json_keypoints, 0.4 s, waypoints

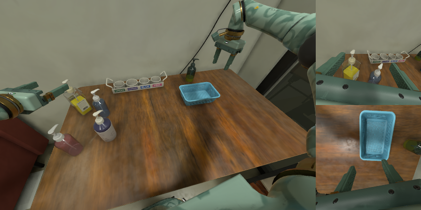R 570 -513 261, -1 -1 -100, 99 12 -1, 64. L 619 234 287, 88 -40 -27, -42 -91 -2, 110. Base. Head -20 48. Camera 168 -27 555, 63 -23 -74, -34 -94 0
{"right": {"points": [571.3, -512.1, 381.3, 528.5, -517.8, 261.7, 611.6, -507.6, 260.8]}, "left": {"points": [513.6, 282.3, 319.0, 591.8, 175.5, 285.6, 646.2, 293.5, 288.4]}, "base": [0.0, 0.0, 0.000], "head": [-0.350, 0.837]}

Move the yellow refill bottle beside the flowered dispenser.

{"right": {"points": [570.8, -511.7, 381.7, 528.0, -517.6, 262.2, 611.1, -507.4, 261.3]}, "left": {"points": [513.2, 282.6, 319.1, 591.3, 175.8, 285.9, 645.7, 293.8, 288.6]}, "base": [7.6, 20.1, 0.210], "head": [-0.347, 0.837]}
